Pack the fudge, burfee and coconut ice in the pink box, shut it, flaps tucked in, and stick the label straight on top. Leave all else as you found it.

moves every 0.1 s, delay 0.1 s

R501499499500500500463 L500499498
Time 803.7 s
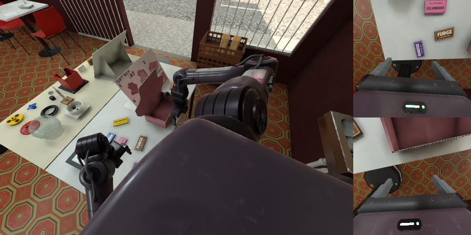C556 R502667364500600500550500587110e567569342 L437646288500600500550500587110e458622206 E440556

R495499492500499501500 L498502492501500502500
R486500480501497503500 L494508481503500504500
R476501468502496504500 L491511473504500506500
R469501461503495505500 L490512470505500506500
R466501458502494506500 L490512471505500506500
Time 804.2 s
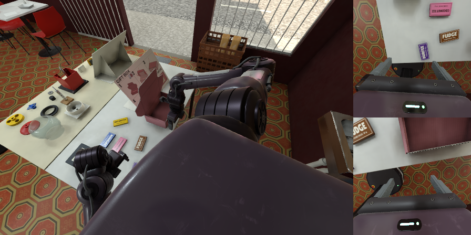C556 R495668354496600502546500589092e566570343 L434649280493600504550500587110e458624196 E440556

R465502457502494507500 L490513471504500507500
R466502458502495506500 L490513471504500507500
R466502457502495506500 L490512471504500507500
R465502456502494506500 L490512471505500507500
R465502456502494506500 L490512470505500507500
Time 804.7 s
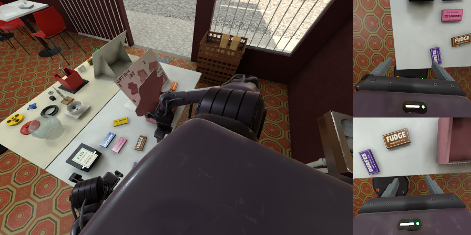C556 R476670331484599505536501593073e560585340 L429656265481597513550499586110e457622173 E440556

R465501457502494507500 L490512470504500506500
R466501457502494507500 L490512471504500506500
R467502457502494506500 L491512471504500507500
R466502457502494506500 L490512471505500507500
R469501460502495506500 L490512471505500507500
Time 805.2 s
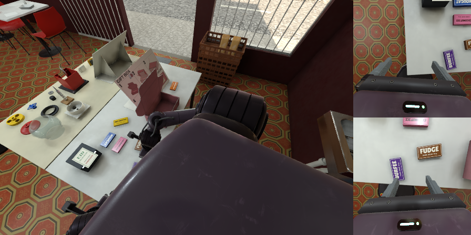C556 R456671308473596506525501597073e550603331 L423663249469593520551498586110e453613151 E440556

R474501467502496505500 L490512471504500507500
R484501479501497503500 L490512471504500507500
R494500491 L491512471505500506500
L491512471505500507500
L491512471504500507500
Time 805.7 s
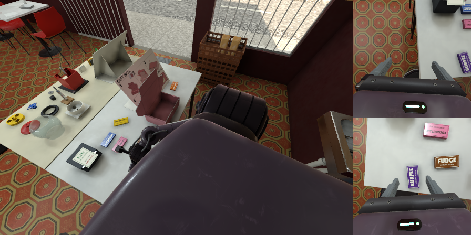C556 R447672296467594507519500598073e543609327 L417671232457585530551496586110e444593132 E440556

L494508478503500506500
L498503490
hold
hold
hold
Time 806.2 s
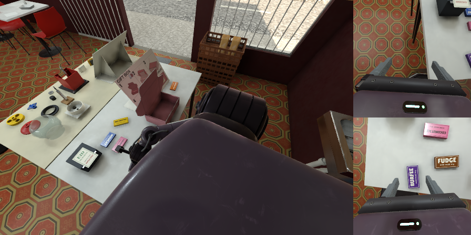C556 R447672297467594506519500598073e543609327 L415673226452582532551496586110e443589129 E440556

hold
hold
R502499499 L502499500
hold
hold
R501502500
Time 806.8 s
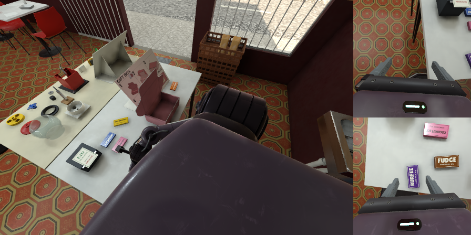C556 R447671296467594506519500598073e543609327 L415673226452582532551497586110e443589130 E440556

R500512500
R500523500 L501500500
R501533501500501501500
R501537501
R501533501
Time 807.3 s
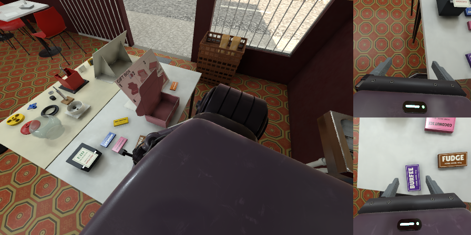C556 R447685297467594507520500598073e541607330 L415673226452582532551497586110e443590130 E440556

R501527500
R501522500e492502500
R501518499
R501510499
R501503500
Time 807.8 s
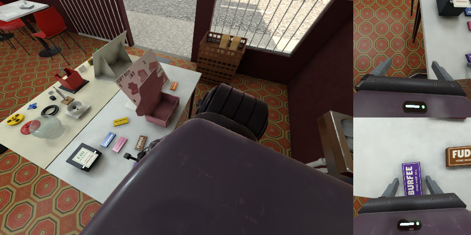C556 R447697297466594507520500598073e539608330 L415673226452582532551497586110e443590130 E440556

hold
R501499500501500500467
hold
hold
hold
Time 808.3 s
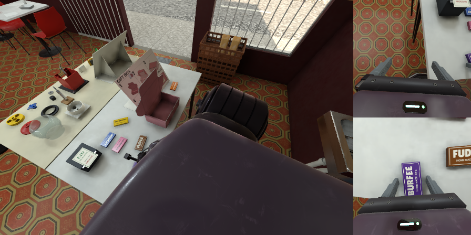C556 R447697297466594507520499598065e538608330 L415673226452582532551497586110e443590130 E440556

hold
hold
hold
hold
R501487499
R501473500
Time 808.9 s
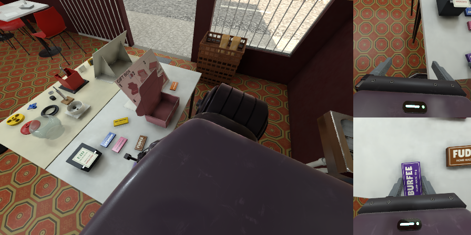C556 R447696297466594507520499598049e538608330 L415673226452582532551497586110e443590130 E440556

R501464500
R501459501
R502459507500501500500e508499497
R504463516e508500497
R508475532500502500500e511494502
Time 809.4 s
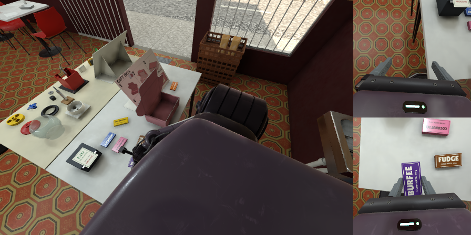C556 R447676299466594508521500598049e543607331 L415673226452582532551497586110e443590130 E440556

R512489546500503499500e514485511
R514495551500503499500
R515495552500503500500
R515495551500504500500
R514495551500504500500
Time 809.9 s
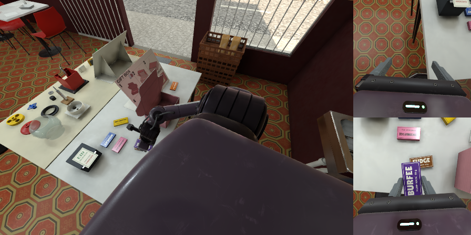C556 R454670327467594509527500596049e552595338 L415673226452582532551497586110e443590129 E440556

R514496550501503500500
R513496551501502500500
R513497551500503500500
R513497551500503500500
R513498551500503500500
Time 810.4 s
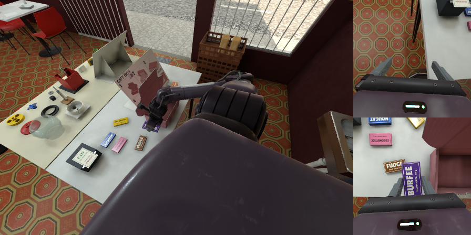C556 R462668355468594511532500595049e557582344 L415673226452582532551497586110e443590129 E440556

R513499551500503500500
R512500551501503500500
R511501551501503500500
R511503550500503500500
R510503549500503500500
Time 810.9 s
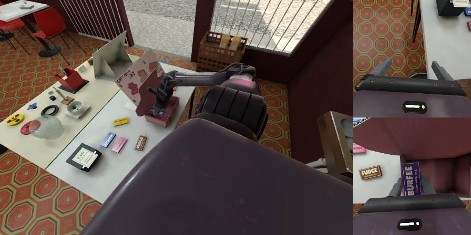C556 R468669384468594513537500593049e555579347 L415673226452582532551497586110e443590129 E440556

R509503542500502500500
R507502532500502500500
R504501517
hold
R501498498
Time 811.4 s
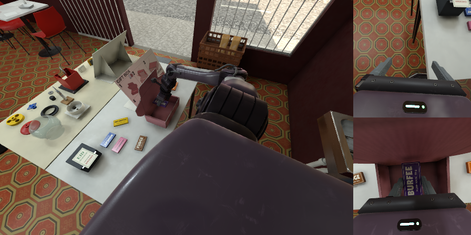C556 R471671398469594513539501592049e550582347 L415673226452582532551497586110e443590129 E440556

hold
R501501499
R500512500
R499524500
R499533499501499501500
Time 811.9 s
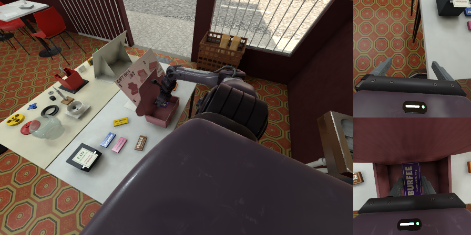C556 R470676399469594513539500592049e548585347 L415673226452582532551497586110e443590129 E440556

R500537499
R500534499
R500528499
R500520499
R501514498500500500521
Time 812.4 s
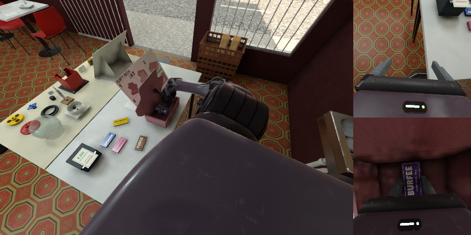C556 R470694399468594513539500592049e541594344 L415673226452582532551497586110e443590129 E440556

R501506499
hold
R500499499
hold
hold
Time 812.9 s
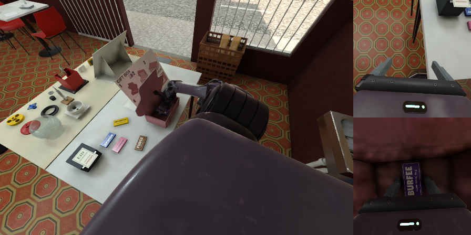C556 R470696399468594513539500592070e540595343 L415673226452582532551497586110e443590129 E440556

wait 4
R500498498
hold
hold
hold
R501486499
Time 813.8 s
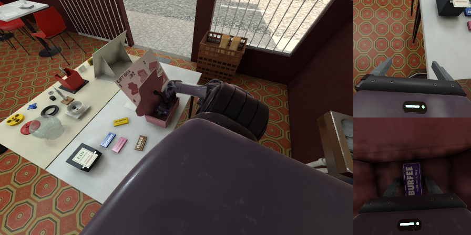C556 R470696398468594513539500592070e540595343 L415673226452582532551497586110e443590129 E440556

R501472499
R501463499
R500460497500501500503
R497458492501503501500
R494462484501505502500e518479505
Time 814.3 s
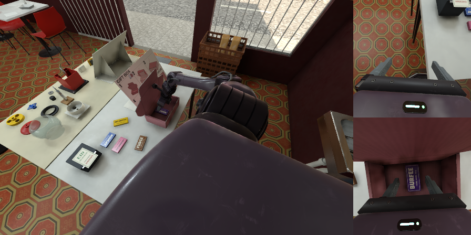C556 R470677397468593515541500591070e549585346 L415673226452582532551497586110e443590129 E440556

R489472471502509503500
R484482461503514504500
R483490456503516503500
R484495457502517503500
R486499460501518502500
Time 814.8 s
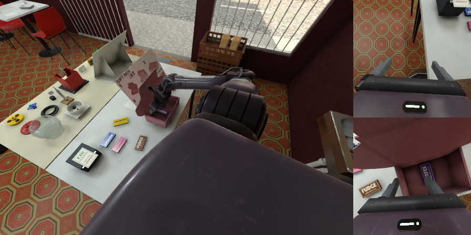C556 R462668380468591526560498580073e556582345 L415673226452582532551497586110e443590129 E440556

R488501463501518501500
R488501466501517501500
R488501469500517500500
R488501471500518500500
R487502473500518500500
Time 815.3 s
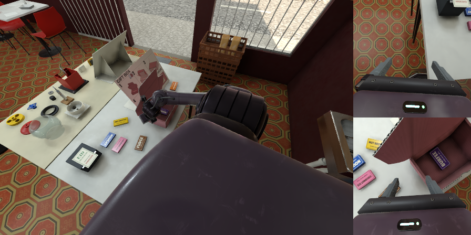C556 R455668360478590538585499552073e549600335 L415673226452582532551497586110e443590129 E440556

R488503475499517499500
R489502477499517499500
R489501478498518500500
R489502479498518500500
R489502481498517500500
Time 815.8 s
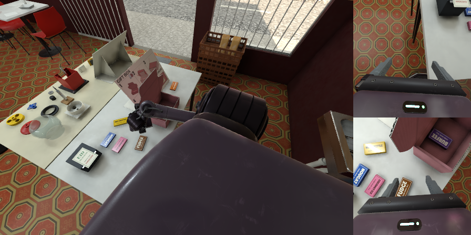C556 R448670348492591540598499521073e536616319 L415673226452582532551497586110e443590129 E440556

R490502481498517500500
R491502481497518500500
R491502481497517500500
R491502482497517501500
R492502483498516501500
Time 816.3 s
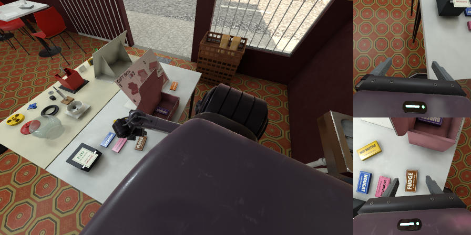C556 R443671337505593535599500488073e525621307 L415673226452582532551497586110e444590130 E440556

R496500490499510500500
hold
R501500500
hold
R501502500
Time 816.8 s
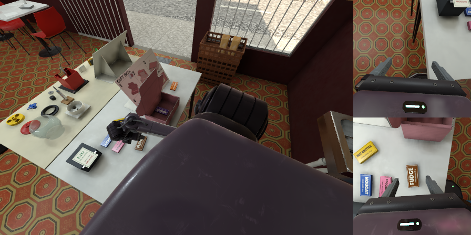C556 R441671335508594534598499479073e522622306 L415673226452582532551497586110e444590129 E440556

R501511500500500501500
R501523501
R502533502499499501500
R502538501
R502534500e495492520
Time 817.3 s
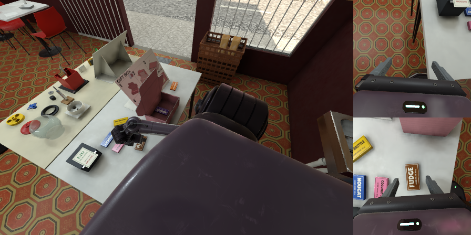C556 R441685335507594533598500479073e523619314 L415673226452582532551497586110e444590129 E440556

R501526500e493493516
R501521500
R502518500
R501510500
hold
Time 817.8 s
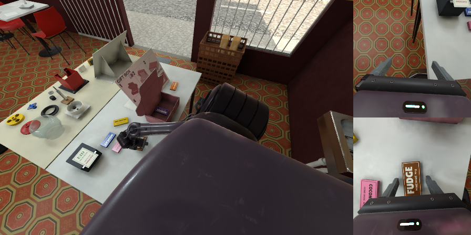C556 R442697335507594533598500479073e521617319 L415673226452582532551497586110e444590129 E440556

hold
R501499500500500500467
hold
hold
hold
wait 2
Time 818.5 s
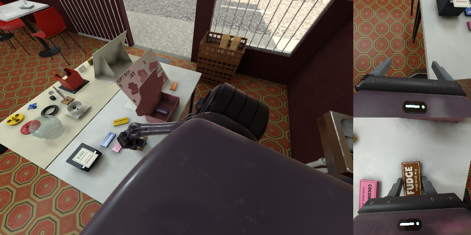C556 R442697336507594533598500479049e521617319 L415673226452582532551497586110e444590129 E440556

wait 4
R501500500
hold
hold
R501486500
R501472499
R501462499
R502457501500499500500
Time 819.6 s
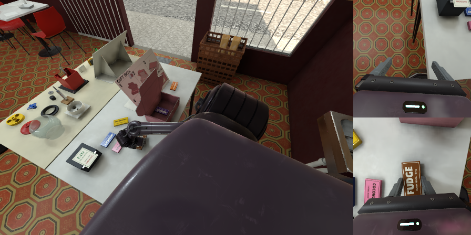C556 R442691335506594533598500480049e523618317 L415673226452582532551497586110e444590129 E440556

R507458506500496500500
R513463512501491499500
R520475520501486498500
R525487525500483498500
R525493526500481498500e517498501
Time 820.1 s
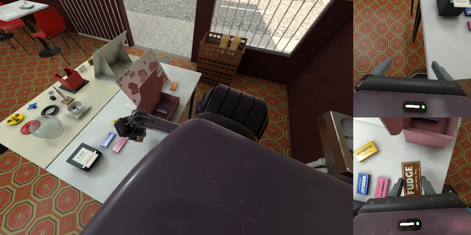C556 R448670342502594534600499496049e531622306 L415673226452582532551496586110e444590130 E440556

R524494527501481499500e516496507
R523495528501482499500e518494511
R521495528500482499500e519491515
R518496529500482499500
R517497530500482500500
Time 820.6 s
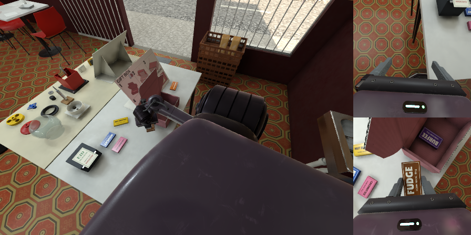C556 R460668357492594533595497532049e542617313 L415673226452582532551497586110e443590129 E440556

R516499532500482500500
R514499533500481500500
R511499533500481501500
R509500533500481501500
R508501534500481501500
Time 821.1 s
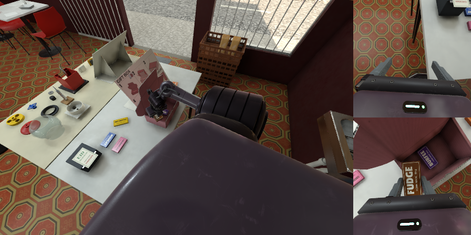C556 R466668373481594529580497560049e551607325 L415673226452582532551497586110e443590129 E440556

R507502534500481501500
R505502533500482501500
R504502531499482501500
R504502528499482500500
R504502525499483500500
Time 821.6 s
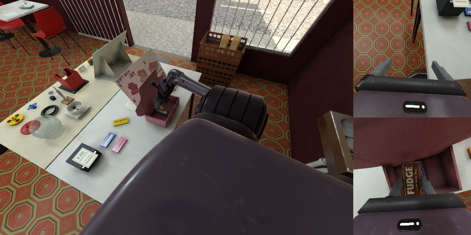C556 R470669393470594518550500586049e549597337 L415673226452582532551497586110e443590129 E440556

R503500514500490501500
hold
R501498498
hold
R500499499
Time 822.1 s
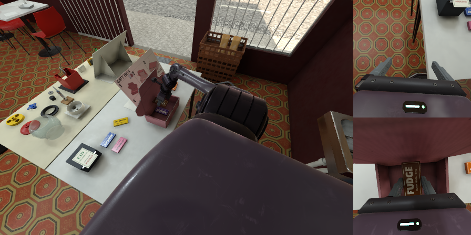C556 R471670399468594514539500592049e548596339 L415673226452582532551497586110e443590129 E440556

hold
R500506499
R500516498500499499500
R499526497
R499534497
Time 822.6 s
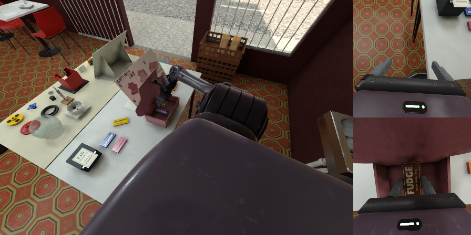C556 R470674399468594513539500592049e546597339 L415673226452582532551497586110e443590129 E440556

R500534497
R501528498
R501520499
R500515499
R500509499500500500521
